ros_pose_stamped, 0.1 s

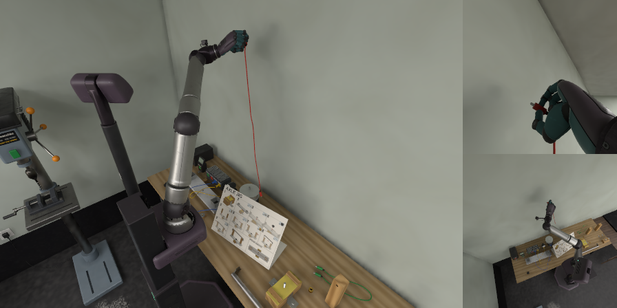R 595 148 1021, 89 -36 -27, 9 -45 89, 1, tips 18 35 105, 19 57 108, 6 45 63, -10 43 56, -22 42 51. Base. Camera -181 -716 1229, 50 65 -57, 78 -62 -3
pose: {position: {x: 0.5946, y: 0.1480, z: 1.0206}, orientation: {x: 0.734, y: 0.311, z: 0.430, w: 0.424}}
gripper: {position: 0.0006}
thumb: {thumb_x: 0.0182, thumb_y: 0.0352, thumb_z: 0.1054}
index: {index_x: 0.0185, index_y: 0.0567, index_z: 0.1075}
middle: {middle_x: 0.0060, middle_y: 0.0447, middle_z: 0.0629}
ring: {ring_x: -0.0098, ring_y: 0.0428, ring_z: 0.0556}
little: {little_x: -0.0219, little_y: 0.0419, little_z: 0.0507}
base: {forward: 0.0000, left: 0.0000, turn_left: 0.000}

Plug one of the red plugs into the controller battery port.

pose: {position: {x: 0.5950, y: 0.1479, z: 1.0205}, orientation: {x: 0.734, y: 0.311, z: 0.429, w: 0.424}}
gripper: {position: 0.0000}
thumb: {thumb_x: 0.0214, thumb_y: 0.0553, thumb_z: 0.0933}
index: {index_x: 0.0239, index_y: 0.0358, index_z: 0.0916}
middle: {middle_x: 0.0060, middle_y: 0.0448, middle_z: 0.0629}
ring: {ring_x: -0.0099, ring_y: 0.0430, ring_z: 0.0552}
little: {little_x: -0.0214, little_y: 0.0415, little_z: 0.0508}
base: {forward: -0.0018, left: 0.0545, turn_left: 0.000}
